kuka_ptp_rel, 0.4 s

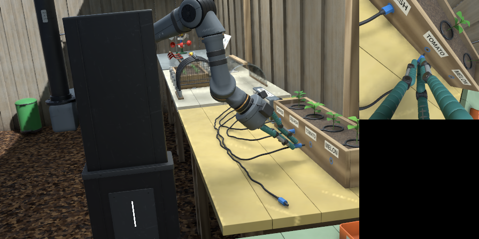R joints 22 112 62 109 -41 -46 113, -30 -516 62, 1 -71 -70, 1 -70 71, 10. Torso joints 791. Base. Camera -1218 -91 526, 96 -6 -28, -9 -99 -9

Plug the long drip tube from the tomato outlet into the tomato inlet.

PTP_REL {A1 -0.39, A2 -2.27, A3 0.47, A4 -2.10, A5 2.70, A6 1.54, A7 0.28}
GRIP(0.1)
